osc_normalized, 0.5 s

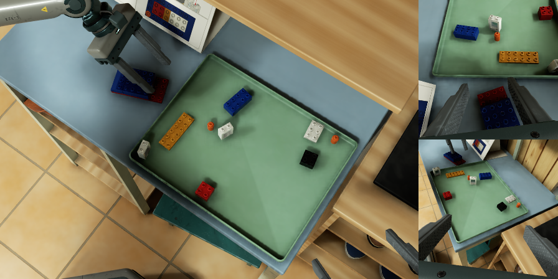R 529 -355 244, 41 64 -65, 84 -54 0, 128. L 655 197 80, 10 -59 -80, -98 -17 0, 68. Camera 293 -239 1140, 27 22 -94, 59 -81 -2

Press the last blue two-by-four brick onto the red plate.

[-0.001, -0.002, 0.000, 0.000, 0.000, 0.000, -1.00, 0.284, -0.636, -0.003, -0.186, -0.007, -0.326, -0.07]
